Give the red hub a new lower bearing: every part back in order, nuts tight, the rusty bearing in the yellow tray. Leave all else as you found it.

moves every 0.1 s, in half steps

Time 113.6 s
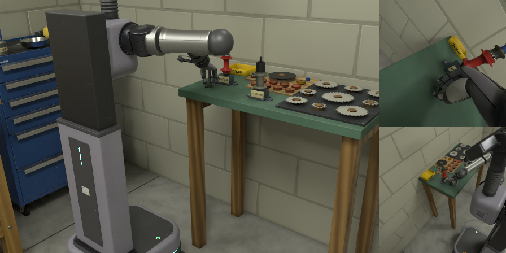C523 R516632687500600500565500576011t513528605i518551605m503552606r489546602e523570598

Rt500499500i500502500m500501500r500502500
Rt500498500i500503500m500503500r500503500
R499494502t500497500i500504500m500504500r500505500
R499484502t500492499i500509500m500508499r500512500
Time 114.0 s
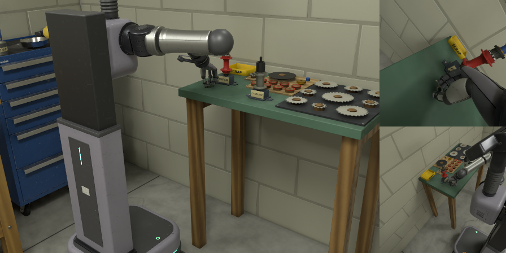C523 R516632687500600500565500576018t512525605i518554605m503556606r489550602e523570598

R498452506t500488500i500511500m500511499r500511500
R495418511m500509499r500512500
R493392525t500494500r500509500
R491380537i499502500m501501500
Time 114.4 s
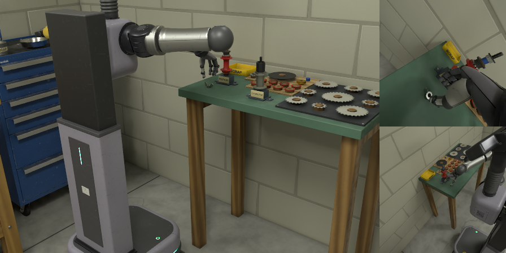C523 R516621688500600501565500576038t512514605i518564605m503565605r489563602e523567598

R494378548
R502382557
R518392568
R536402575
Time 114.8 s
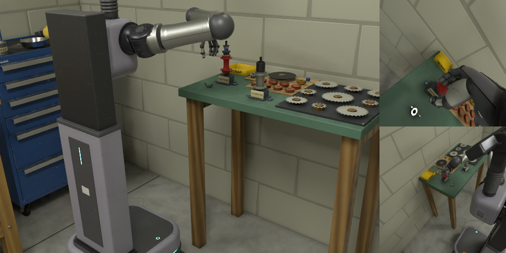C523 R517600699500600500565500576038t512514604i517564605m504565605r489566602e524558607

R557420569
R572436553
R577460516
R573482486e500518479
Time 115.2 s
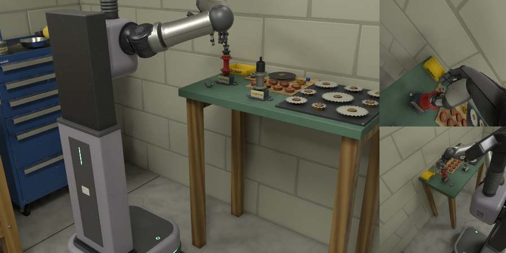C523 R529590706500600500565500576038t512514604i517564605m504565605r489566602e524552614

R562504468e499528466
R547516468
R527514479
R511512491
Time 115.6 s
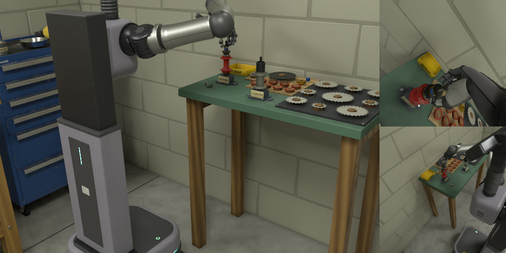C523 R536591702500600500565500576038t512514604i517564605m504565605r489566602e524556608

hold
hold
hold
hold
Rt500506500i500496500m500495500r500496500
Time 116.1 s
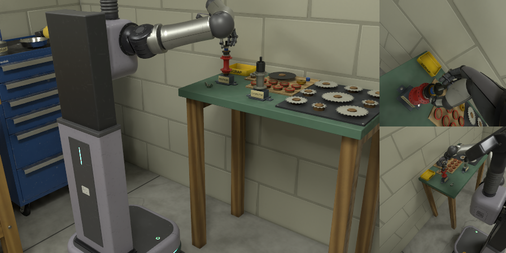C523 R537592701500600500565500576038t512514604i517564605m504565605r489566602e524557608

hold
Ri500496500r500496500
Rt500504500i500496500m500495500r500496500
Rt500504500i500496500m500495500r500496500
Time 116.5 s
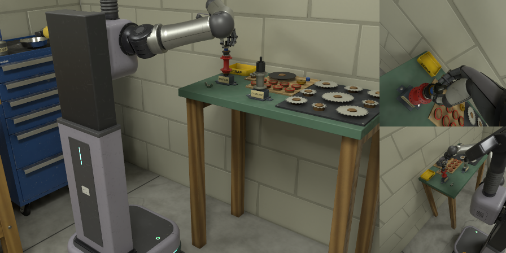C523 R537592701500600500565500576026t513520604i517559605m504559605r489560602e524557608

Ri500496500r500496500
Rt500499500i500496500m499500500r500496500
Rt500502500i501500500m500499500r500494500
Rt501507498i500498499m500498499
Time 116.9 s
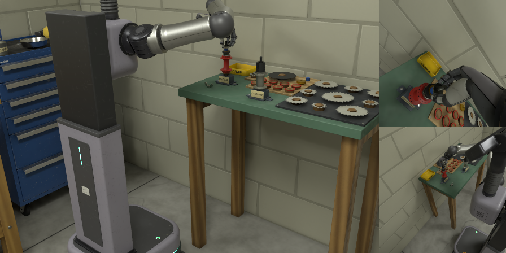C523 R537592701500600500565500576025t512520605i518557605m503557605r489555602e524557608

R498498499t501506499i500500499m500499500
R498496499i500499500m500498500r500498500
R498492499i500498500m500497499
R498488501t500504499i500497500
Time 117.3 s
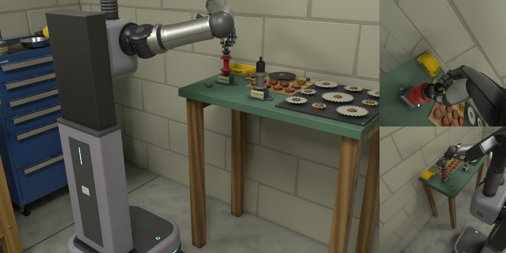C523 R537592701500600500565500576023t513522604i518558605m503557605r489552602e524557608

R498482501
R498484501
hold
Rt499505499
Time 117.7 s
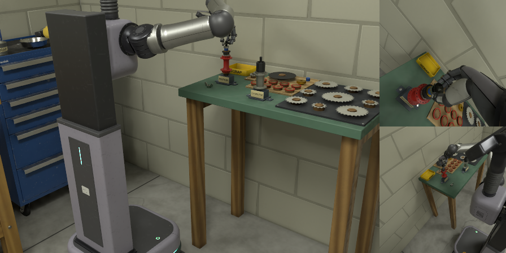C523 R537590701500600500565500576023t513522604i518557605m503557605r489552602e524556608

hold
hold
R498482501i500497499
R498466499t500506499
